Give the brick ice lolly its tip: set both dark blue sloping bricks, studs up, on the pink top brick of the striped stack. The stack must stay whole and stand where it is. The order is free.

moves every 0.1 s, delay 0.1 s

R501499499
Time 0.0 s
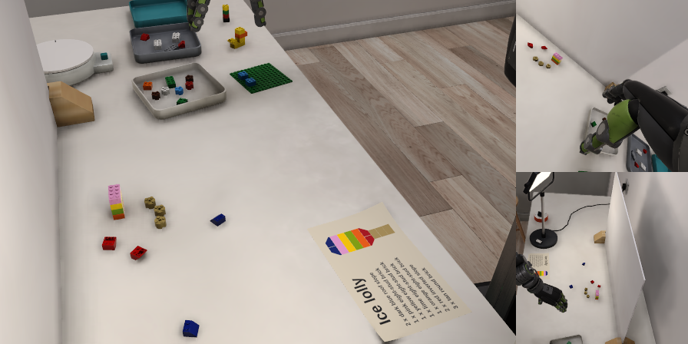C538 R486583452500600500402500482084t516498613i525600610m507602614r489602610l471598591e570502427

Ri499500500m500499500
Ri497500500m499483499r499492502l500498501
Ri495500500m499459487r498467499l501481506
Ri494500499m499452466r499447480l502457498
Ri495500499m500467462r500454457l503450477
Ri498501500m501487469r501477456l503466463
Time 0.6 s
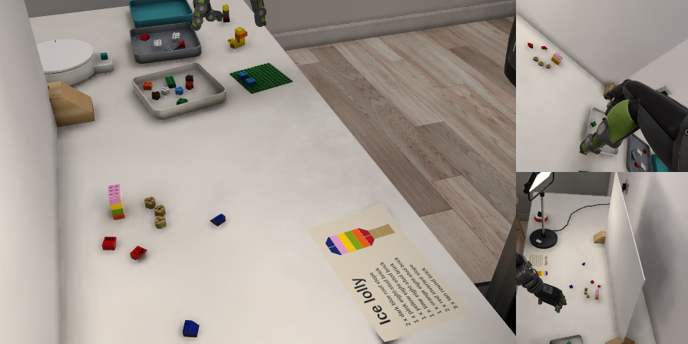C538 R486583452500600500402500482062t516498613i519600609m505553586r487550593l473556590e570502427

Ri498501500m501497488l501487469
Ri499500500m501498495r500501490
Rm500499497r500500496l500500495
R500504493500499500500t500506500i499494502e501498504
R500510482500497500500t500510498i499493500e502495511
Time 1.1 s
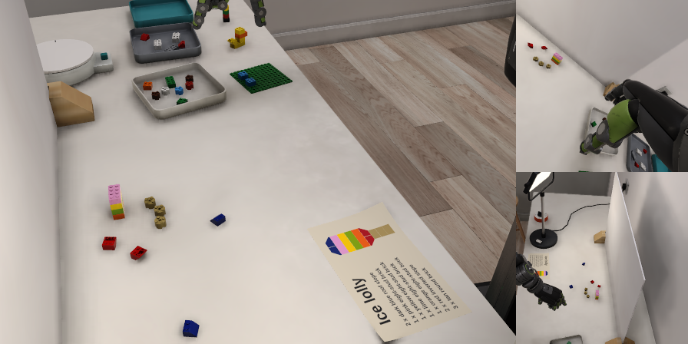C538 R486584451500600500402500481058t516499613i517597610m506550571r488546564l474543559e570502428

R499515471500495500500t500512494i500489492e501494516
R499517465500494500500t502511489i502489489e499496512
R499518463500494500500t502512486i502491488e496500505
R499519463500494500500t502510489i502491493
R499520462500494501500t501510493i502491497
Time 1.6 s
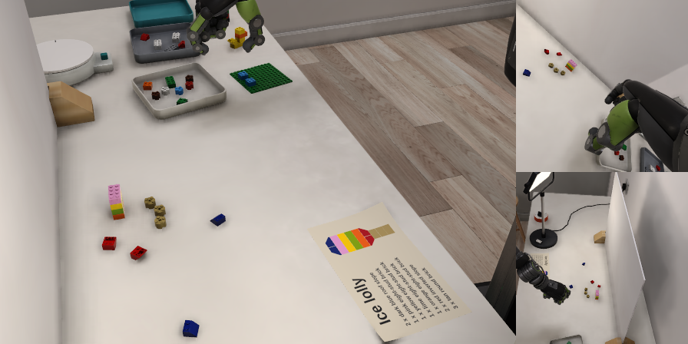C538 R485592436501600500404501473031t518518600i519580598m506550571r488546564l474543558e569501432

R499520463500494501500t500507499i500498500
R499520463500495500500t500506498i500495499m500500499r500500499l500501499e488504505
R499519463500494500500t500500499i500498500m500501500r500501500e485504511
R499519463500494500500t500502499e483505512
R499518464500494501500i500499500m500500501r500500501e483507507
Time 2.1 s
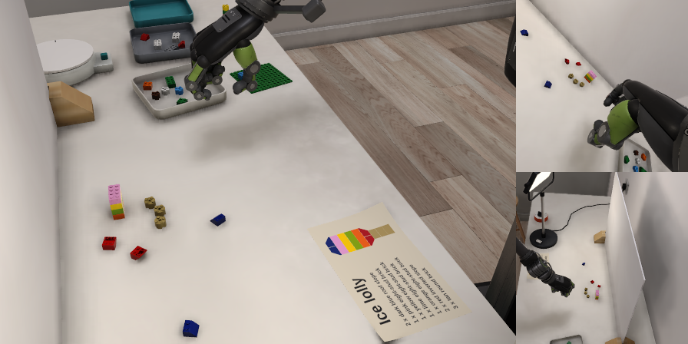C538 R485602419500600501407501463021t518525597i520574598m506550570r488547563l474544557e563503434

R499518463499494500500t500506498i501493498m500500499r500500499e482510504
R499519462499494500500t500501500i500499500m500499500r500499500l500500501
R499519463500494500500i500501500
R499519464500494500500m500500501r500500501e475517515
R499519466500494500500e469520526
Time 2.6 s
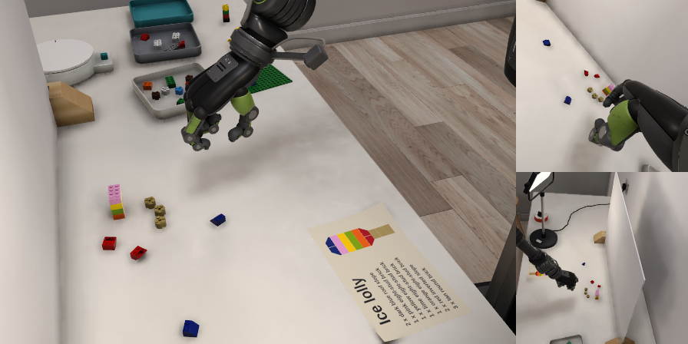C538 R484612401501600501411501454018t518527597i520573597m506550571r488546564l474544558e554509435

R498519469499495501500e469523527
R499520478e474524518
R499521486500498501500e479523515
R500516495e485518513
hold
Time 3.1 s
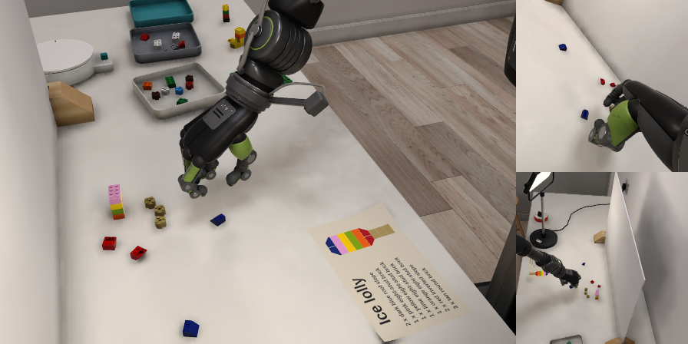C538 R483621392500600501413500450019t518527597i520573597m506550571r488546564l474544558e542519444

R500501500
hold
hold
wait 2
R502499499
R502498499
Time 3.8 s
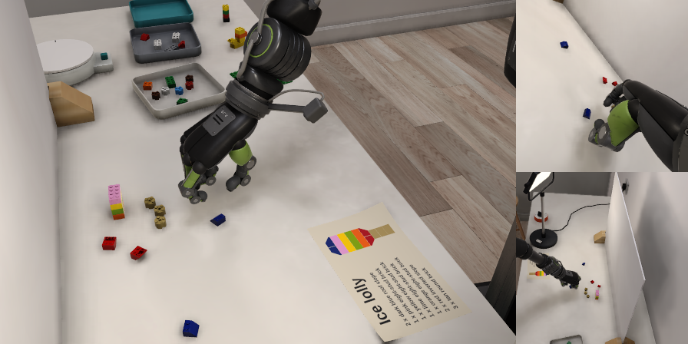C538 R483622392500600500414500450019t518527597i520573597m506550571r488546564l474544558e542520445

hold
hold
hold
R500504498502498502500
R500509495505496503500
R500512493507495504500
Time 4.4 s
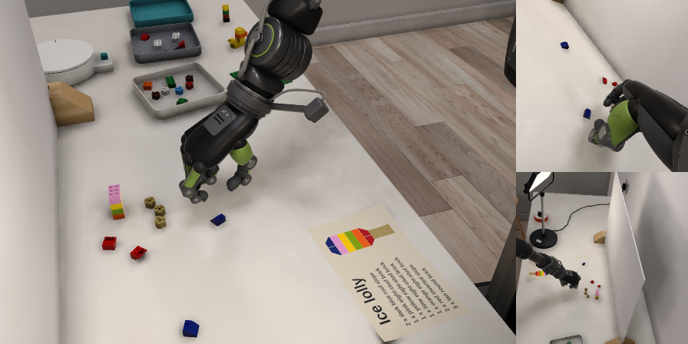C538 R483623392499600502414500449019t518527597i520573597m506550571r488546564l474544558e541521444

R500512492507494505500
R500514494506496504500
R500515496504497503500
R500515498
R501513499
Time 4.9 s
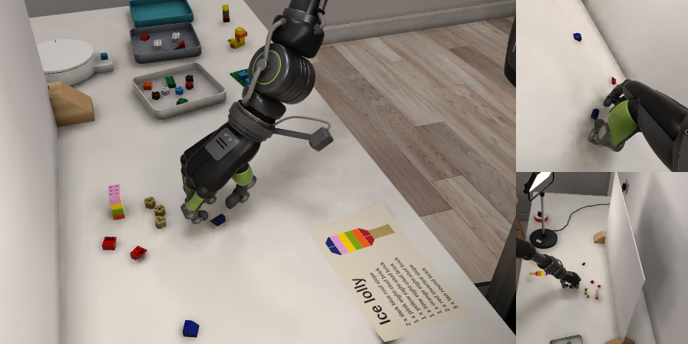C538 R483630389493599511418500443019t518527597i520573597m506550571r488546564l474544558e538526441

R500508500
R501503500
hold
Rt500500501
hold
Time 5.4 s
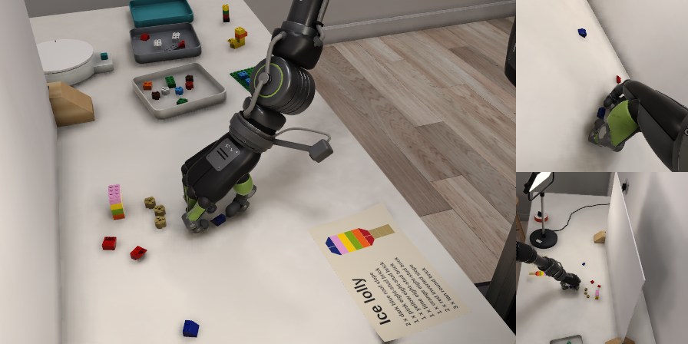C538 R483632389492599511418500443018t518527597i520573597m506550571r488546564l474544558e537528442

R501501500t500504501i500496501
R500499500t500505500i500496500
R500499500i500495500
Rt500503500i501495499
Ri501495499
Rt500501500i501495499
Rt500502500i500496500
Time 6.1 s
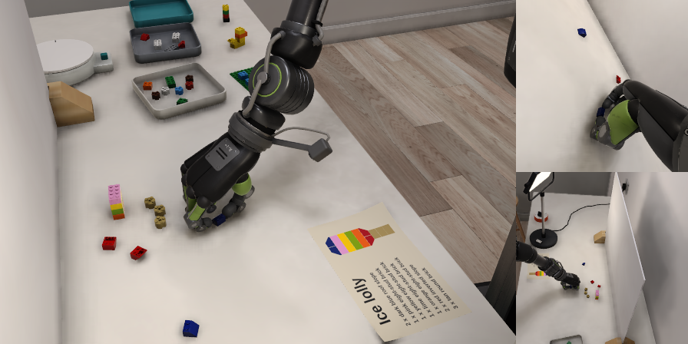C538 R483632389492599511418500443010t518532597i521566597m506550571r488546564l474544558e537528442

Rt500503500i500496500
Rt500503500i501496499
Rt500500499i500499499
Rt500502498i500498498m500500498r500500498l500500498
Ri500497499m500499497
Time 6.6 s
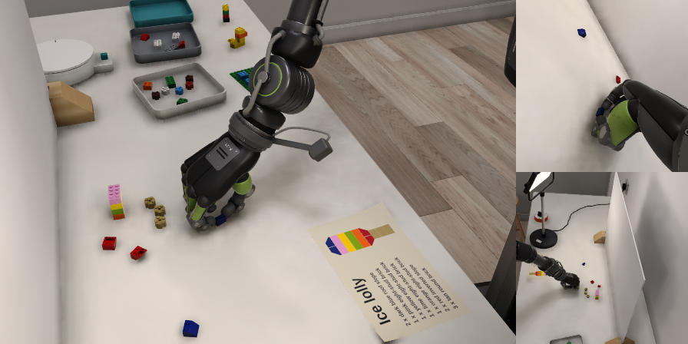C538 R483631389492599511418500443007t518534597i522563597m506550571r488546564l474544558e537528442

Rt501504499r500500497l501500498
Rm500500497l501500498
Rt501504499i501496498m500500497r500500498
Rr500500498l500500498
Rm500500497r500500498l500500498
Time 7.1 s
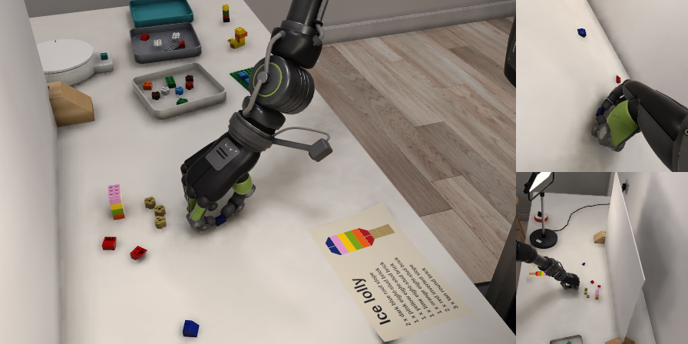C538 R483632389492599511418500443006t519534597i522563597m506550566r488546561l475544555e537528442

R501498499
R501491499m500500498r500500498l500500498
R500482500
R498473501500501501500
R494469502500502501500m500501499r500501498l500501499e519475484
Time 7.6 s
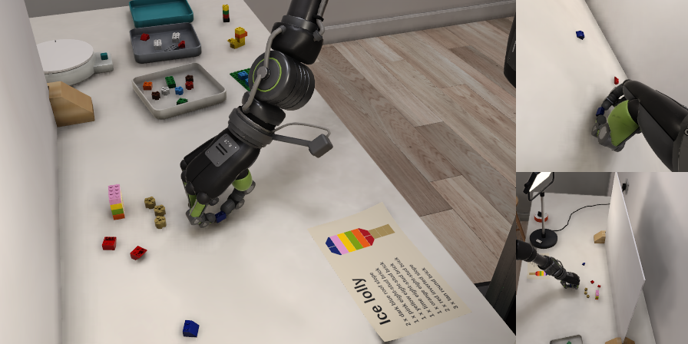C538 R482628389492599511418500443006t519534597i522562597m506550564r488546558l474544553e540523441

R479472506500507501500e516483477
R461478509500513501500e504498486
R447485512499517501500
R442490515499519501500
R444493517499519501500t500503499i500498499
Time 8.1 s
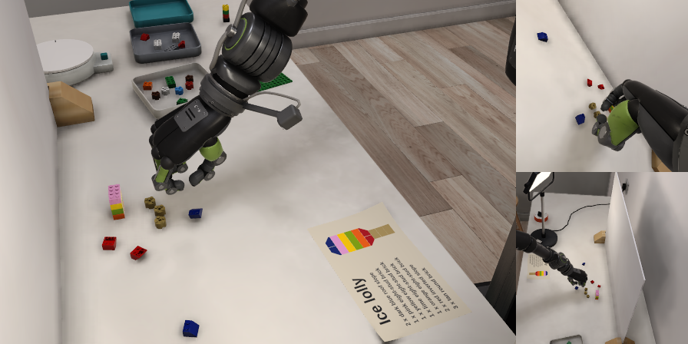C538 R467617393493599512409498458002t519537596i522559595m506551563r488547556l474545552e539525438

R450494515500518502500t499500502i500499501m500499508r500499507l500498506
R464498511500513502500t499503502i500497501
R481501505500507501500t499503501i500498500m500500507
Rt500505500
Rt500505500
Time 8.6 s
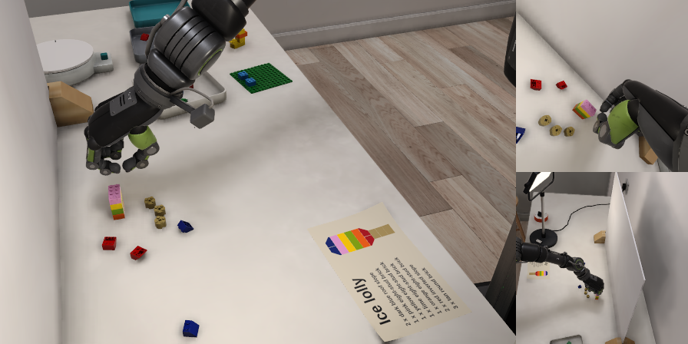C538 R449616399495599512403497478000t518540597i522557595m506550570r488546563l474543557e534535438

Rt500505500
R501499499500499500500t500501500
R503499498500494500500t500495501i499505501
R506499497501489500500t500488500i498512502
R509500496502483500500t500485500i498516502
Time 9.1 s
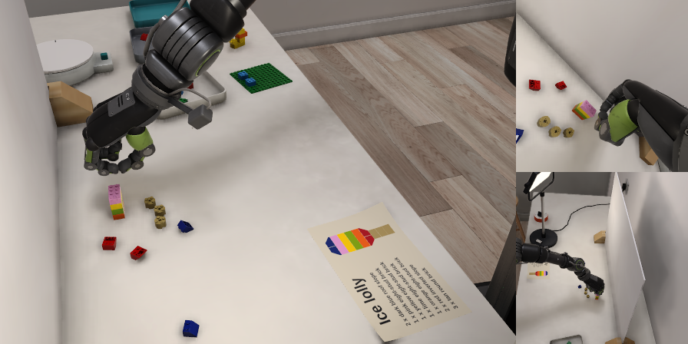C538 R450616398494599512404497473000t518541598i522559596m506550571r488546563l474543558e534535440

R510500495502481501500t500487500
R509500495501479501500
R510499494501479501500t500497499
R510500495502478500500
R511500494502479500500
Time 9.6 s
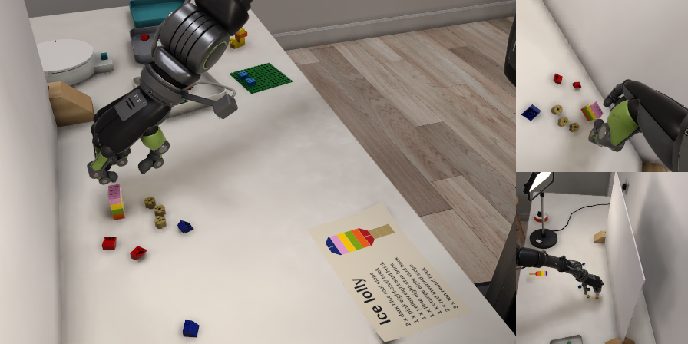C538 R454616396489599512417497444019t518527598i520574597m506550571r488546563l474543558e533535448

R510500495502479501500
R510499494501479501500
R511500495501478501500
R511500495501478501500
R510500495501478502500
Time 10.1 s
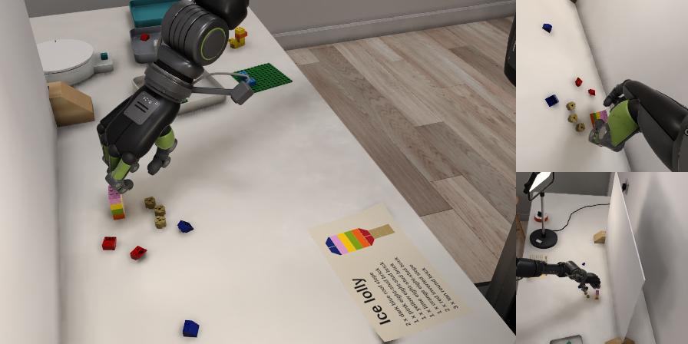C538 R458617393483598510442498419019t518527597i520574597m506550571r488546563l474543558e532542458

R510500495501479502500
R510500495501479501500
R511500495501478501500
R510500494501478502500
R510501495501478502500
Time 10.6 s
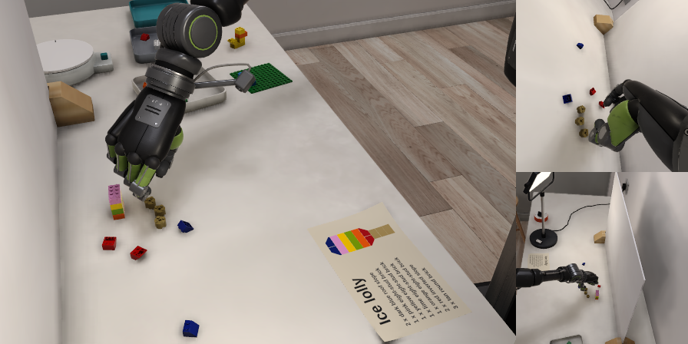C538 R462617391479598504474499404019t518527597i520574597m506550571r488546563l474543558e532550462

R510500494501479502500
R511500495501479502500
R511500494501478502500
R510500495500478502500
R510500494500478502500
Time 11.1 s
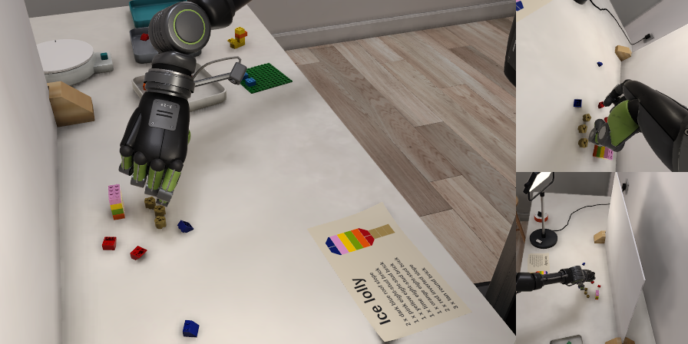C538 R467617388475597497509500400019t518527597i520574597m506550571r488546563l474543558e531556460

R510500495500479502500
R510501495500479502500
R509504495500481501500
R507513496500487501500
R504518497500493500500
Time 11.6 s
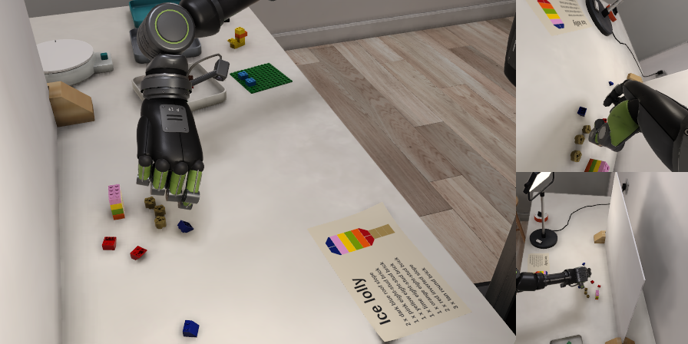C538 R471619386475596488541500409019t518527597i520574597m506550571r488546563l474543558e530560454

R502514500
R501505500
hold
hold
R501506496501500501500
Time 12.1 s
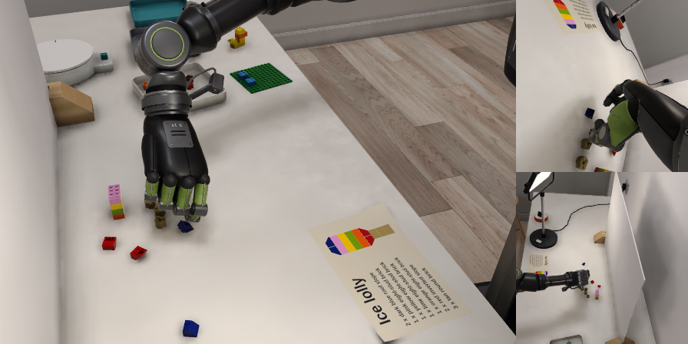C538 R471623386476596487545499410019t518527597i520574597m506550571r488546563l474543558e530562453

R502512494
R502515494
R501513496
R501512498
R502510499
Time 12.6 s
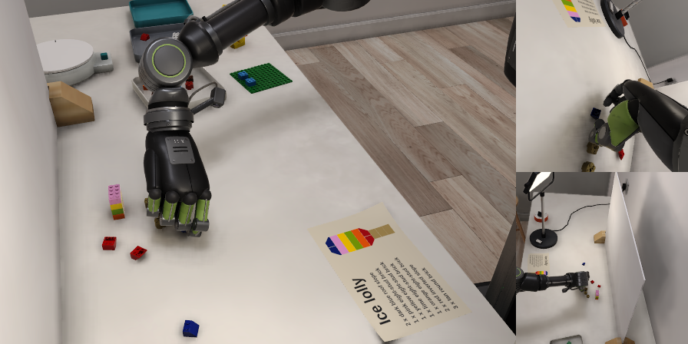C538 R471629384475596488545500411019t518527597i520574597m506550571r488546563l474543558e530565450

hold
hold
hold
Rt500502500i500497500
R500499499t500504500i500495500
hold
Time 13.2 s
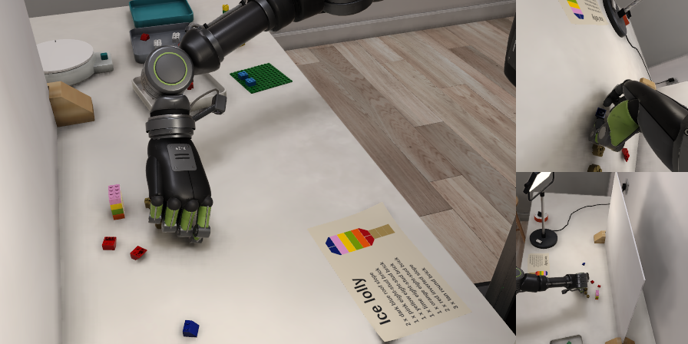C538 R471631384475596488545500410016t518529597i520572597m506550571r488546563l474543558e531565450

Rt500504501i501495500
Rt500502500i501495499
Rt500502500i501495499
Rt500502500i500495499
Rt500503500i500496499
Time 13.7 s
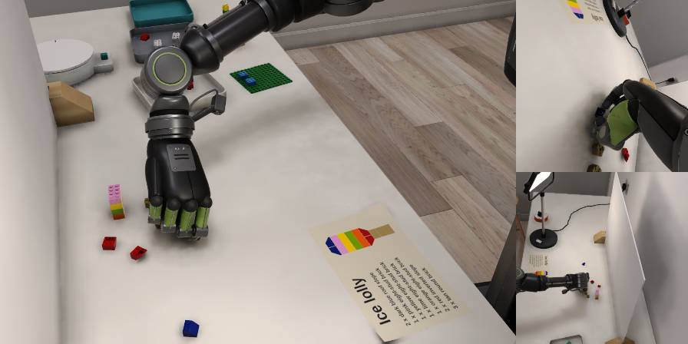C538 R471631384475596488545500411008t518533597i521564597m506550571r488546563l474543558e531566449

Rt500503500i501496499
Rt500500499i500499500
Rt500502498i500497499m500500498r500500499l500501499
Rt501502498m500499497r500500498l501500498
Rt501503499
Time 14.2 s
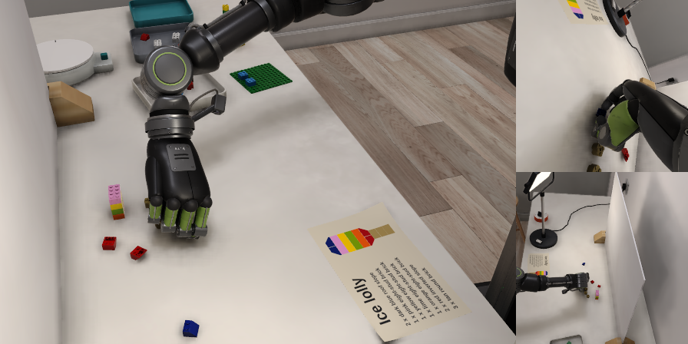C538 R471631384475596488545500410006t518534597i521562596m506550569r488546562l474544557e531566449

Rt501504499i501497499m500500497r500500498l500500498
Rm500500497r500500498l500500498
Rr500500498
Rm500500497r500500498l500500498
hold
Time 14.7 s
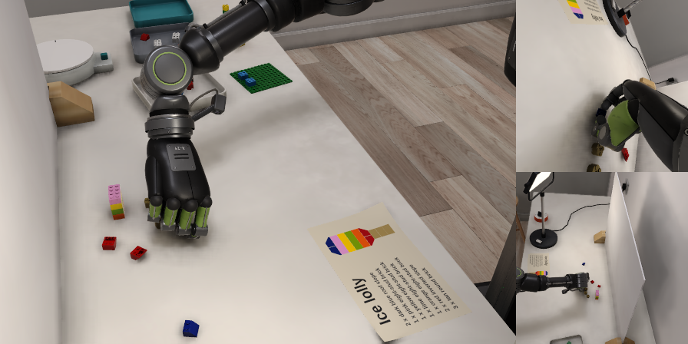C538 R471631384475596488545500410006t519534597i522562597m506550565r488546559l474544554e531565449

Rt500504498i500496498r500500498e499496498
Rm500500499l500501499e499491497
Rr500501498e498486494
Rt501504498e498487493
Re499486492
Re500487492
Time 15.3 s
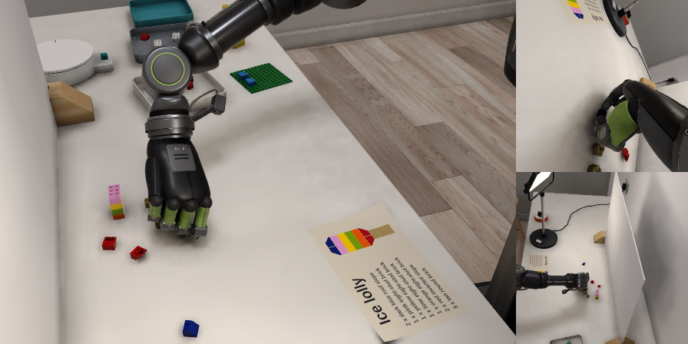C538 R471631384475596488545500411006t518534597i521562597m506550563r488547557l474545552e530560447

Re499488490
Re500489490
hold
hold
hold
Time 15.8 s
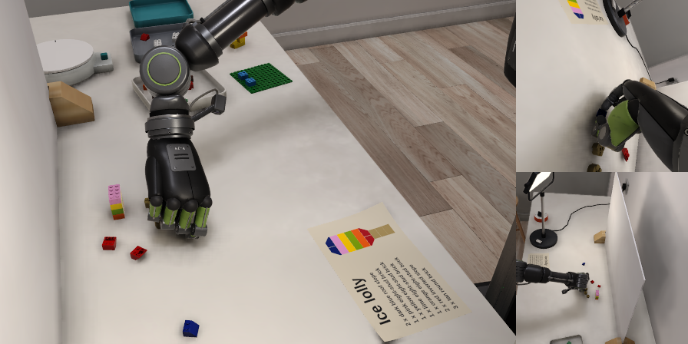C538 R471631384475596488545500410006t519534597i521562597m506550563r488547557l474545552e530556444

R502496500500501500500
R502493500500504500500
R504493500500508500500e504468487
R505496500500513500500e505464487
R504497502500518501500
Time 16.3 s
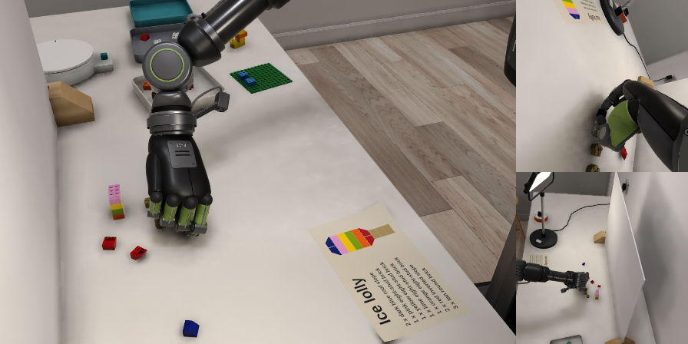C538 R473630383475596489540500408006t519534597i521562597m506550563r488547557l474545552e531548442

R505498503500521501500
R508500502500520500500
R508499501500520500500
R508499500500520500500
R508499500500521500500
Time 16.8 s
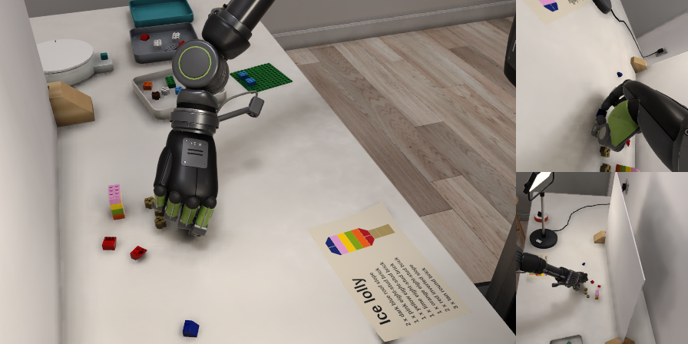C538 R475629385472596498508500400006t519534597i521562597m506550563r488547557l474545552e533537445

R508499500500520500500
R507499501500520500500
R507499500500520500500
R507499500500520500500
R508499500500520500500
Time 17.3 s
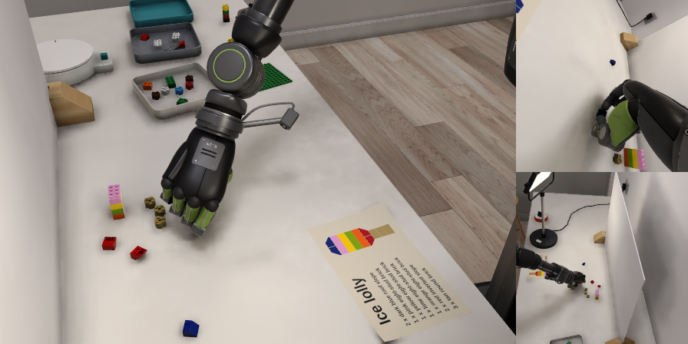C538 R478629386473596508474500403006t519534597i521562597m506550563r488547557l474545552e535530444

R507498501500520501500
R507499501500521500500
R507499501500521500500e504494491
R507500501500520500500e504495490
R507499501500520501500
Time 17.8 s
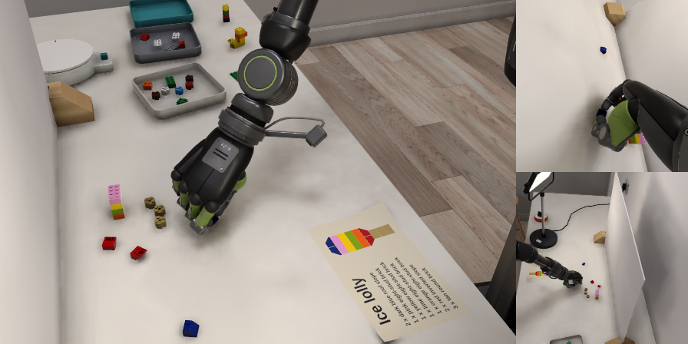C538 R481629386477596516443500418006t519534597i521562597m506550563r488547557l474545552e538527441

R507499501500520501500
R507499500500520500500
R506500501500518500500
R505500501500515500500
R504503501500511500500
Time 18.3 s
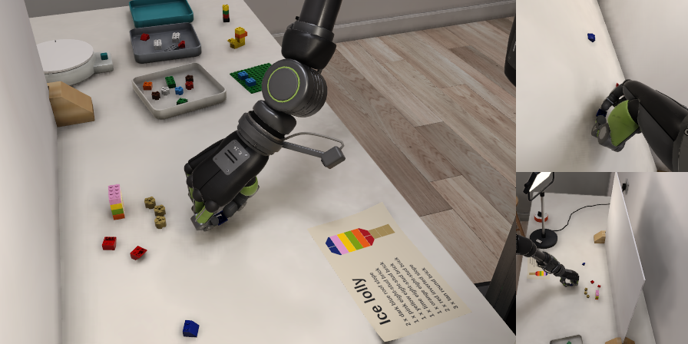C538 R484629387483596522420499440006t519534597i521562597m506550563r488547557l474545552e540525434

R503505500501506500500
R502505499
hold
R500500500500500500500
R500499500
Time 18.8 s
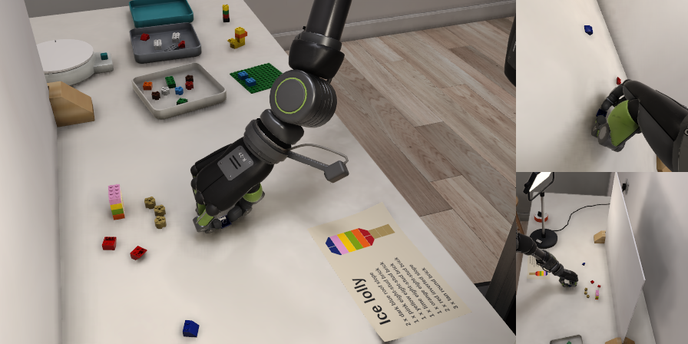C538 R485631388485596524416500446006t519534597i521562597m506550563r488547557l474545552e540526432

hold
hold
Rt500502499i500498499
Rt501500500i500499500
Rt500499500i500501500
Rt500498500i500502500
